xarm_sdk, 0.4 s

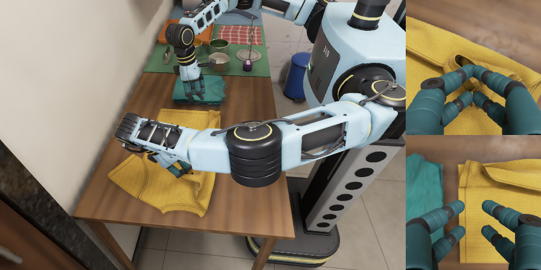R 476 -72 113, -21 0 -98, -1 100 0, 20, tips 19 -18 131, 19 18 131, -19 18 131, -19 -18 131. L 469 210 65, -54 -20 -82, -34 94 0, 0, tips 19 4 131, 19 -5 133, -19 -6 129, -19 6 128. Base. Camera 370 644 658, 9 -68 -72, -99 -11 -2
right.set_servo_cartesian([476.5, -72.1, 113.1, 179.8, -12.0, -179.6])
right.set_gripper_position(150)
right.move_thumb(18.6, -17.9, 130.7)
right.move_index(18.6, 18.0, 130.8)
right.move_middle(-18.6, 18.3, 130.9)
right.move_ring(-18.6, -18.5, 130.8)
left.set_servo_cartesian([469.3, 209.9, 64.6, 180.0, -35.2, -160.2])
left.set_gripper_position(0)
left.move_thumb(18.6, 4.1, 130.9)
left.move_index(18.6, -4.8, 132.9)
left.move_middle(-18.6, -6.5, 128.7)
left.move_ring(-18.6, 5.7, 128.4)
base.move(0.0, 0.0, 0.0)

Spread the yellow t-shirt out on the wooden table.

right.set_servo_cartesian([476.3, -72.2, 112.9, 179.8, -12.1, -179.6])
right.set_gripper_position(151)
right.move_thumb(18.6, -17.7, 130.6)
right.move_index(18.6, 17.6, 130.6)
right.move_middle(-18.6, 18.3, 131.2)
right.move_ring(-18.6, -18.4, 130.8)
left.set_servo_cartesian([470.6, 209.4, 63.9, 180.0, -35.2, -160.2])
left.set_gripper_position(195)
left.move_thumb(18.6, 27.7, 130.8)
left.move_index(18.6, -29.6, 130.7)
left.move_middle(-18.6, -29.7, 130.7)
left.move_ring(-18.6, 29.9, 130.4)
base.move(0.0, 0.1, 0.0)
